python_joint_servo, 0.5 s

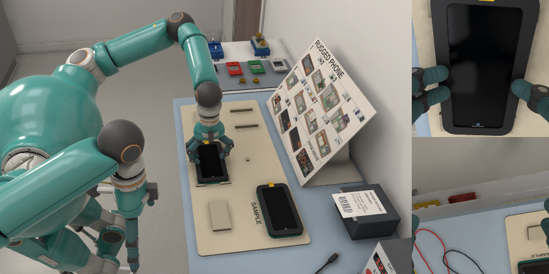R joints 59 124 -3 116 -50 101 127, 341 -358 210, 0 0 -100, 0 100 0, 126, tips 0 -75 146, 12 74 147, -12 74 147. L joints 132 48 -94 102 -73 76 86, 476 29 29, 1 -1 -100, 99 14 1, 62, tips 0 40 138, 12 -39 139, -12 -39 139. Torso joints 374. Base. Camera 482 -787 834, -2 75 -66, 100 1 -1
right.servo_j([1.029, 2.160, -0.057, 2.030, -0.866, 1.756, 2.217])
right.gripper.move(0.126)
right.move_thumb(0.000, -0.075, 0.146)
right.move_index(0.012, 0.074, 0.147)
right.move_middle(-0.012, 0.074, 0.147)
left.servo_j([2.309, 0.842, -1.640, 1.773, -1.272, 1.321, 1.499])
left.gripper.move(0.062)
left.move_thumb(0.000, 0.040, 0.138)
left.move_index(0.012, -0.039, 0.139)
left.move_middle(-0.012, -0.039, 0.139)
torso.move(0.374)
base.move(0.000, 0.000, 0.000)

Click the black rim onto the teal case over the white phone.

right.servo_j([1.012, 2.161, -0.042, 2.022, -0.866, 1.757, 2.214])
left.servo_j([2.299, 0.834, -1.649, 1.770, -1.281, 1.316, 1.502])
left.gripper.move(0.073)
left.move_thumb(0.000, 0.048, 0.145)
left.move_index(0.012, -0.045, 0.147)
left.move_middle(-0.012, -0.046, 0.146)
torso.move(0.373)
